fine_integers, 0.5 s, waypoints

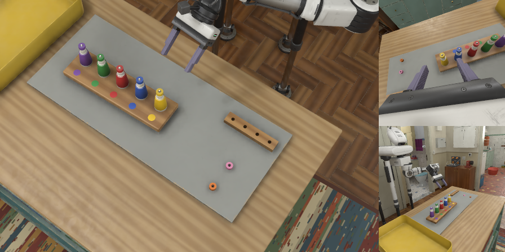R 708 -180 189, 67 -34 -66, -45 -89 0, 70. Camera 1439 16 1319, -44 -10 -90, -24 97 1
70844,-18049,18894,26237,-6255,11928,7025

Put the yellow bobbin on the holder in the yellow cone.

done
